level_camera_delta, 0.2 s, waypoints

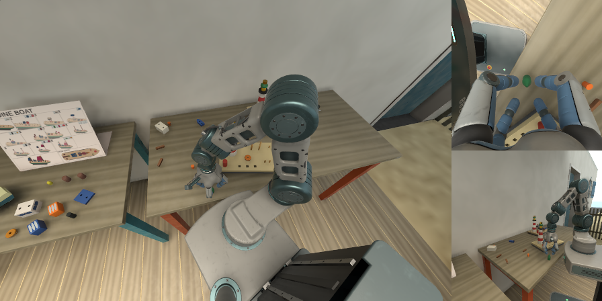R -66 676 295, 0 100 0, 0 0 100, 49, tips 0 -34 157, 34 0 157, 0 34 157, -34 0 157. Base. Head -35 54. Camera 753, 0 81 58, 100 0 0

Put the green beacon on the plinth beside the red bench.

R499522500500500500491t500505500i496500500m500496500r504500500 B500500500
